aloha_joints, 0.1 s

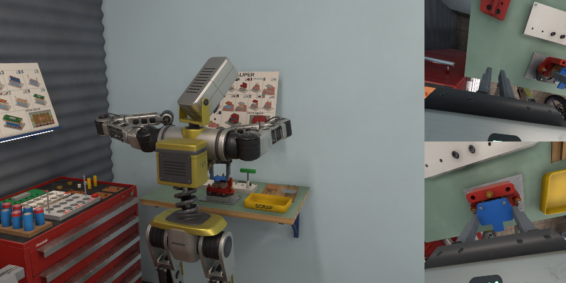R joints 96 13 -97 112 -87 82 -83, 320 15 108, 0 0 -100, 2 -100 0, 71. L joints 117 78 -102 141 -83 91 -114, 300 263 182, 14 1 -99, 4 -100 0, 17. Torso joints 474. Base. Camera -1371 -723 651, 89 41 -20, 41 -91 -1
[2.040, 1.357, -1.785, 2.465, -1.449, 1.592, -1.996, 0.15, 1.669, 0.230, -1.699, 1.959, -1.522, 1.435, -1.445, 0.64, 0.474, 0.000, 0.000, 0.000]

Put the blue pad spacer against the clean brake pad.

[2.040, 1.357, -1.785, 2.465, -1.449, 1.592, -1.996, 0.15, 1.660, 0.230, -1.708, 1.961, -1.535, 1.429, -1.447, 0.55, 0.474, 0.000, 0.000, 0.000]
